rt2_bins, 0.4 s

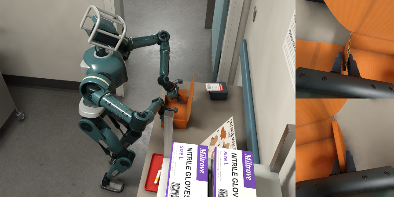R 476 -90 25, 52 3 -86, 5 -100 0, 9. L 491 142 29, 61 1 -79, 2 -100 0, 15. Base. Camera 606 -1357 1410, -17 72 -67, 98 20 -3

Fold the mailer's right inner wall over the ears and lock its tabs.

0 127 127 138 129 128 128 255 128 128 128 128 128 128 220 128 128 128
